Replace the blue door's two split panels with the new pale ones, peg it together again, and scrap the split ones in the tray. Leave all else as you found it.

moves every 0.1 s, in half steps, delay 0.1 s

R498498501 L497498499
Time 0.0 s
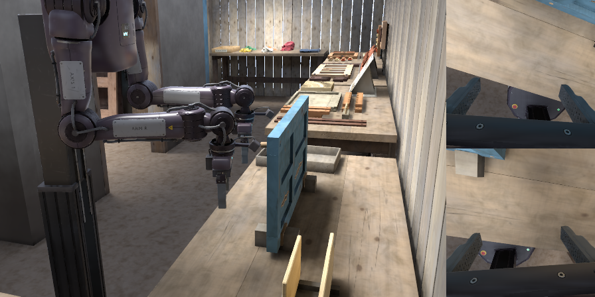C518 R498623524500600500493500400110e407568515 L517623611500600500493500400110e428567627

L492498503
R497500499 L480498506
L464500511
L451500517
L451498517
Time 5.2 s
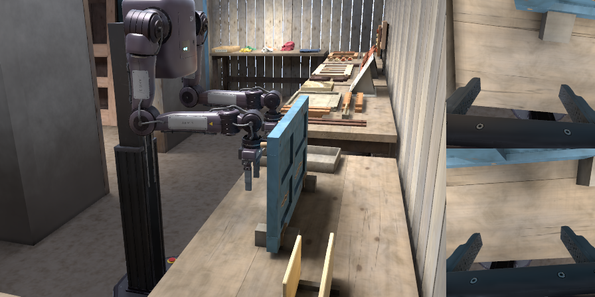C518 R522641592500600500471500404110e432585603 L549641680500600500471500404110e465585713

B504515495
B501506498
hold
hold
hold
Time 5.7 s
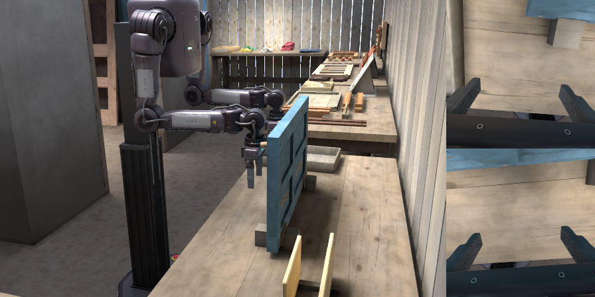C518 R524641597500600500470500405110e435585610 L553641684500600500470500405110e469585719

hold
hold
hold
hold
hold
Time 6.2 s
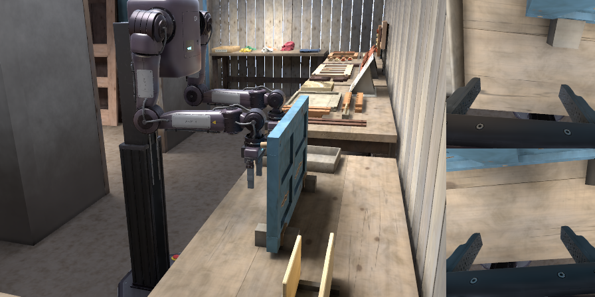C518 R525641597500600500470500405110e435585610 L553641684500600500470500405110e469585719

hold
hold
hold
Le500500488
hold
Le503500486
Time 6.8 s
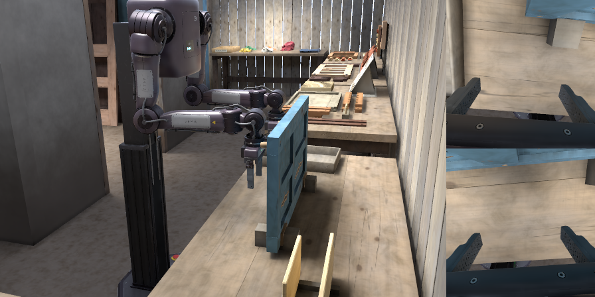C518 R525641597500600500470500405110e435585610 L553641684500600500470500405110e469585718

hold
Le509500485
hold
Le514500484
Le519500481
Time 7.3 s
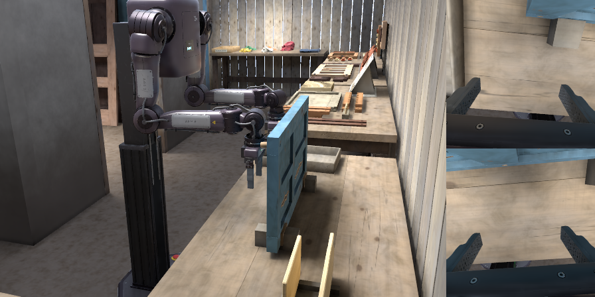C518 R524641597500600500470500405110e435585610 L553641684500600500470500405110e470585715

Le520500483
Le520500483
Le521500482
hold
hold
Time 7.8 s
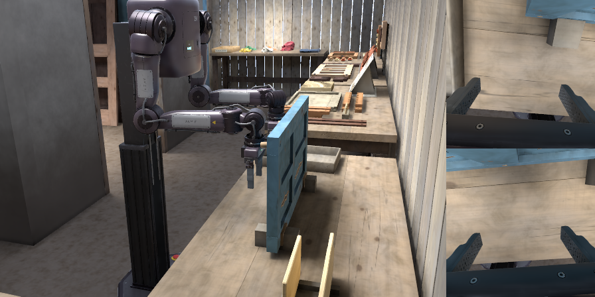C518 R525641597500600500470500405110e435585610 L553641684500600500470500405110e474585711

Re505500508
hold
Re511500510
hold
Re517500508
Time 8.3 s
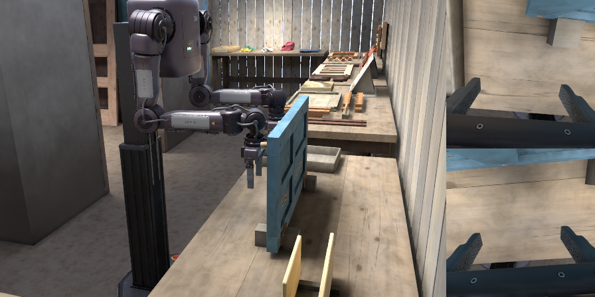C518 R524641597500600500470500405110e436585611 L553641684500600500470500405110e475585710

hold
Re522500505
Re528500506
Re527500504
Re525500503
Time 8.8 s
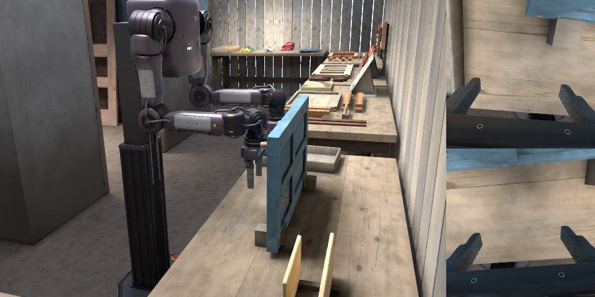C518 R524641597500600500469500405110e440585613 L553641684500600500470500405110e475585710

Re528498503
Re531498504
R498498501500500500460e531496504 L498498501500500500460
R499498503502498496460e517498501 L500496500496498498460
R499498506505496492460e496500498 L500494500492498495460
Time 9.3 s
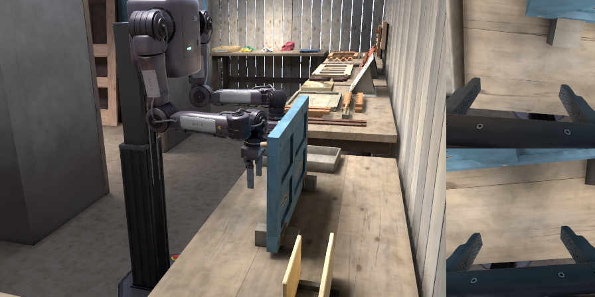C518 R524641597500600500469500405110e446585614 L553641684500600500470500405110e475585710

R500494507509496485500 L501488502483496492500
R501492513514494477460 L506480501473492487460
R502490518517490470460 L506476501468490483460e475496483
R501490521519488467465 L506474501465490482465e484496489
R503488519521490465500 L507474503465490482500e487498506
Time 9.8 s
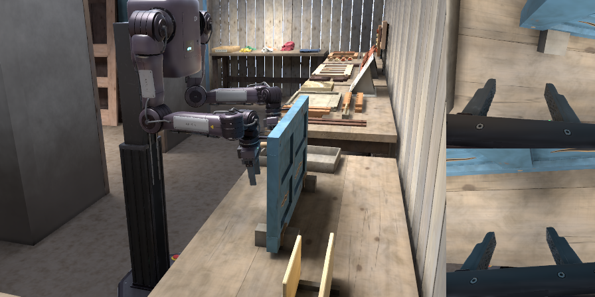C518 R525639600517598510476514404065e439586609 L554637684510598481474484405061e469585707

R505486518521490465500 L509474504465490482500e485502529
R501482513518490469500 L508472505466490484500e481502538
R499478506514492474500 L507470503467490485500e480500536
R495474492510494482500 L506466501474494488500e485498533
R492470479507496488500 L502460499486496492500e495498534
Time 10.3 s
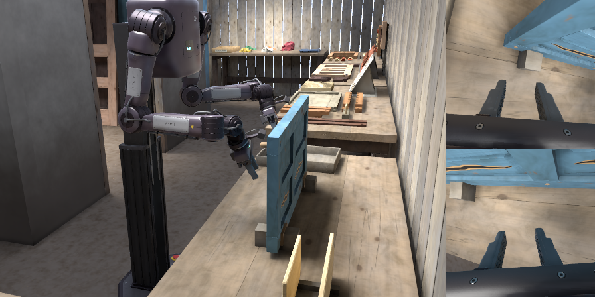C518 R526635604542586529492536407040e424584604 L556630685528584453479458412040e463585714

R487464465502500496500e492492453 L498454494e510500541
R484458453498502504500e492486417 L499448491504502502500e530500562
R482458450495502508500e499480406 L497450492510504505500e555492605
R484462453495504510500e506476409 L495454492516506506500e580474641
R485464455493504512500e512470411 L492458491517506508500e607448650
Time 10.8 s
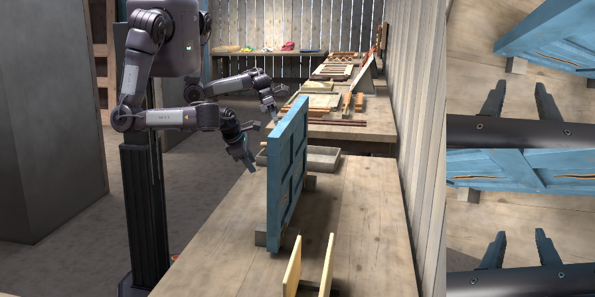C518 R523626595544584531494537407040e421580589 L557618683530581450478455413040e468584730

R488466458493504512500e513464416 L492462491515506509500e625426629
R487468461495504510500e512458419 L491466494515506509500e630412600
R486472464495502510500e511450420 L491466494517506508500e628402570
R486472464495502510500e512444421 L493466493517506508500e623396545
R486472464495504510500e511442429 L492468495515506509500e612396523
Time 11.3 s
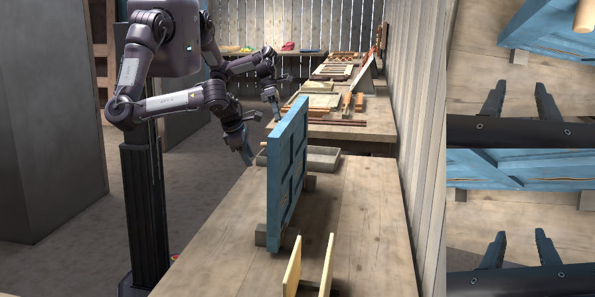C518 R520617583536590524487530406040e424570566 L555608681521590463476468408040e500564762

R487474465494504509500e512446440 L494470499515504509500e594404506
R488476470495502508500e511450450 L495470496514504508500e581412493
R489476471495502508500e513450456 L493470497514504508500e571414485
R489476471495502508500e513450461 L493472497514506508500e563416479
R488476470495502508500e514448463 L495470496514506508500e558416472
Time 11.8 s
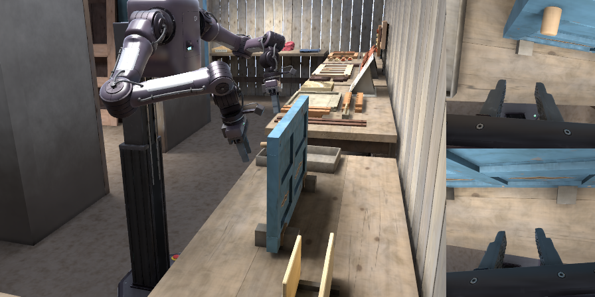C518 R517610573528594518481523405040e426554550 L554599679512597478474481405040e525538764

R487472465495502510500e516440461 L494466494515506509500e557412463
R484468460493504512500e519432462 L493464497517506508500e549410454
R485466458493504512500e516430466 L495464496519506507500e542414450
R485468462495504510500e516436473 L496470498516504506500e530432457
R486472466494504509500e514446481 L497480499509502504500e515458471
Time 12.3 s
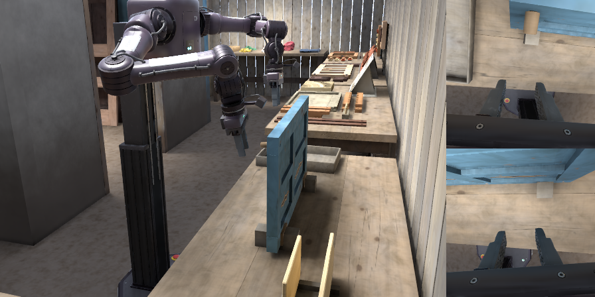C518 R514603564520597512477517404040e429536540 L552591678504599491471492405040e538514754

R486474471494502509500e515454486 L496488500504502502500e507476481
R490474473495502508500e516456488 L497490502504502502500e509480485
R490474473495502508500e515458490 L497490502504502502500e506480484
R490478473495502508500e512462492 L498492501504500502500
R489480476495502508500e517464494
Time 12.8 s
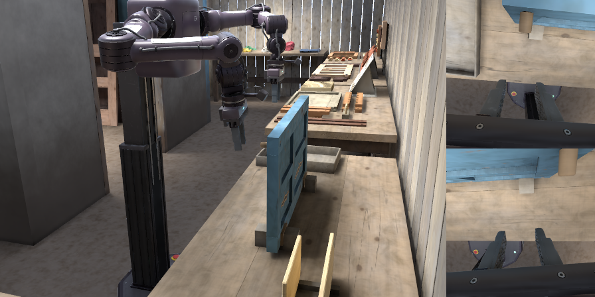C518 R511595553511599506473509404040e432522535 L552587677500600499469499405040e541505749

R492480479497502507500e516468495
R493480481496502505500e512470497 L498498504e500502496
R490480480496502505500e512468497 Le499498498
R492480479495502508500e515466498 Le500498496
R492480479495502508500e517468501
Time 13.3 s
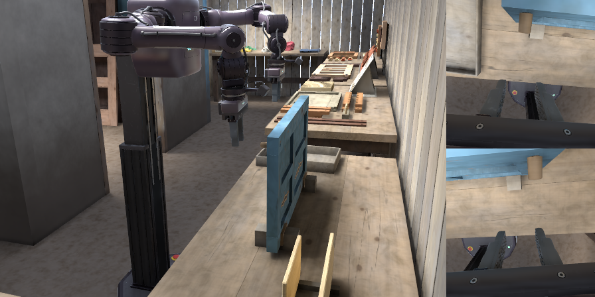C518 R509590547505600503470504405040e433512534 L552586677500600500469500405040e541504748

R490478478495502508500e515466502
R492484484e510474501
hold
hold
hold
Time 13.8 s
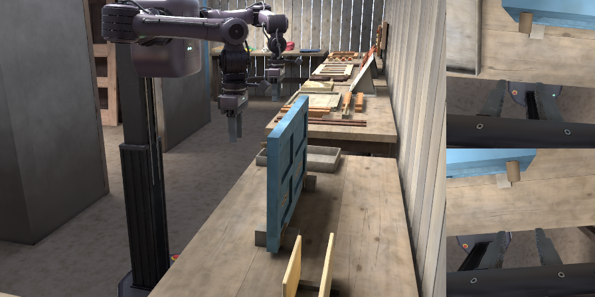C518 R507586542500600500469500405040e435505534 L552586677500600500469500405040e541504748

hold
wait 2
R499496506 L500500504
hold
R498498504 L498500504
hold
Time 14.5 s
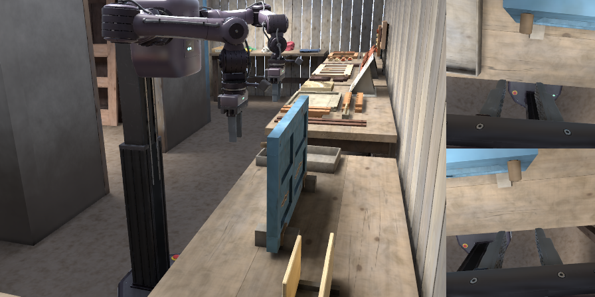C518 R507586542500600500469500405040e435505534 L552586677500600500469500405040e541504748

hold
R511500498 L511502498e504492488
R526504493 L526504493e507482481
R545508488498502501500 L544508486e509472470
R557510485 L556510483e511470462
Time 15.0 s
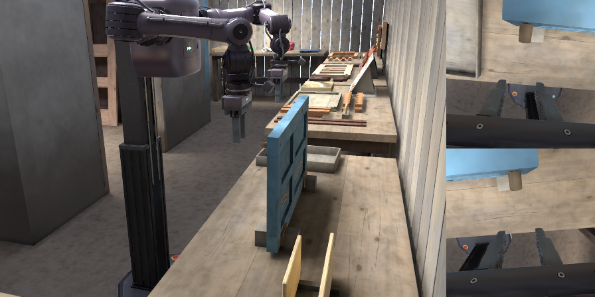C518 R511587541500600500469500405040e438505534 L556587676500600500469500405040e542502747

R558510482 L556510483e510474460
R550508485 L548508486e510486463
R536506489 L536506489
R525502494 L526504493
R513500499 L513502499
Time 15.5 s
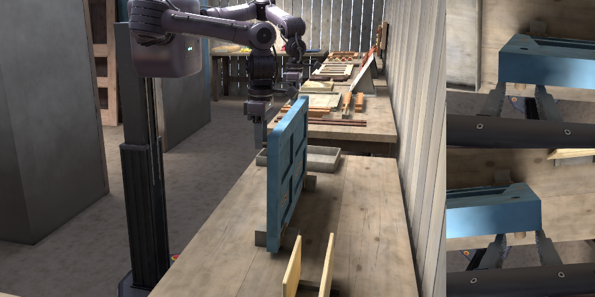C518 R525590536500600500468500405040e453502536 L570590671500600500469500405040e544497738

hold
hold
R497498502500500500460 L497498502499502498460
hold
L499500503500500500500
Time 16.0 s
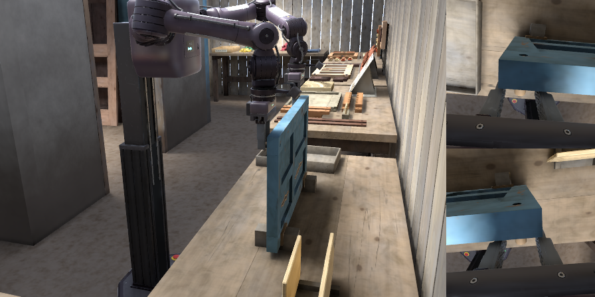C518 R526590536500600500468500405040e455502536 L571590671500600500468500405040e545497737

L499500503
hold
hold
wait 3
R495498503 L495498503
R485498507 L485498507
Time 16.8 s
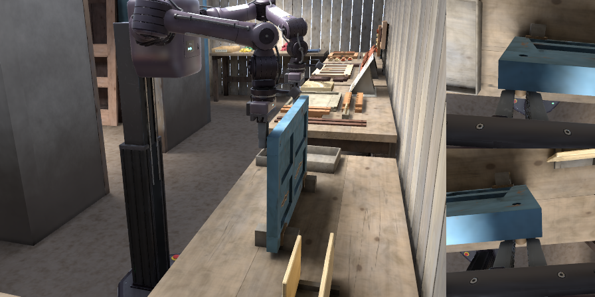C518 R526590536500600500468500405015e455502536 L571590671500600500468500405015e545497737

R471498511 L473498510
R456498516 L460498516
R446498520 L448500519
R445502518 L446504520
R448512512 L451512517e496502512
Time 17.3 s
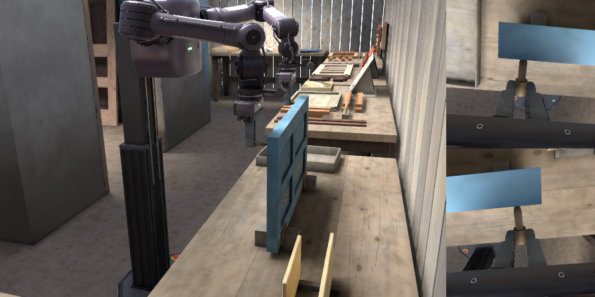C518 R516590539500600500468500405015e446504535 L561590674501600500468500405015e543498742

R450538496 L456534509
R452562481 L458556501
R448584467 L455582496
R444598460 L454600491
R443604458 L452608488e515554464
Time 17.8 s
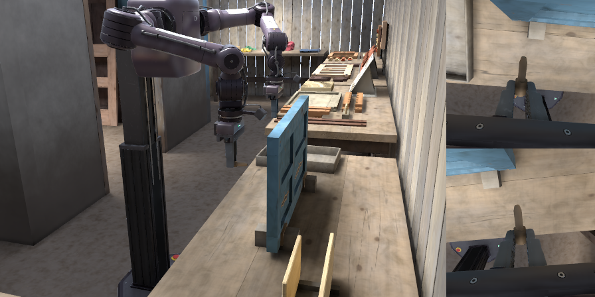C518 R502607534499600500468500405015e435509534 L549606675500600500468500405015e544504742

R443602458 L451610491e510556460
R444602457 L451610491e502582470
R444602457 L452610492e496590474
R443602458 L454610491e487594475
R443600458e524538501 L456608490e481590474
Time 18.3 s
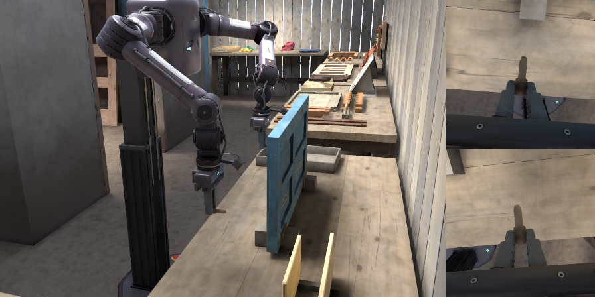C518 R487636522499600500468500405015e433514534 L536637671500600500468500405015e546524733

R449596461e528548503 L459600491e478578473
R455592470e537550505 L465590494e474572481
R470576479 L476574496e476558485
R484560489 L486560500
R491554496 L494554502
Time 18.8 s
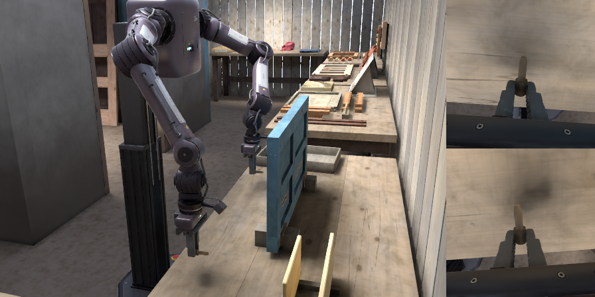C518 R476659513500600500468500405015e441526536 L527660669500600500468500405015e539545728

R494552499 L497552502
R497544499 L498542501
R499532503499500498526 L498530501500500500526
R499516503 L498516501
hold
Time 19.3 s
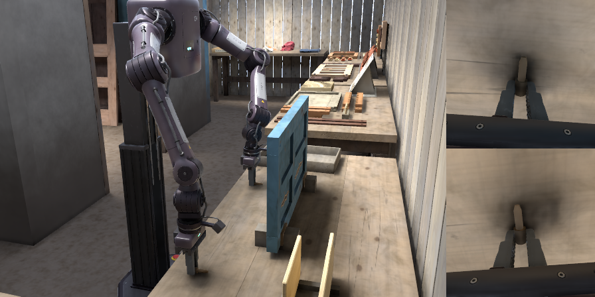C518 R475673512500600500468500405015e448537539 L527673669500600500468500405015e536552724

hold
hold
hold
hold
hold
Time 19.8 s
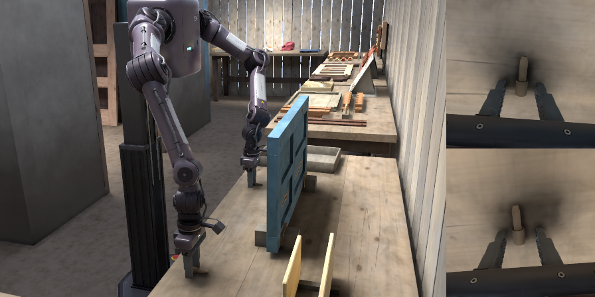C518 R475674512500600500468500405041e449537540 L527674669500600500468500405041e535552723

hold
R499484503 L499486503
R499470503 L501470502e512480504
R502450506 L501446502499504498500e517468513
R503432512 L502428503500508500512e520460520
R514424529 L509414506500520500500e523450521
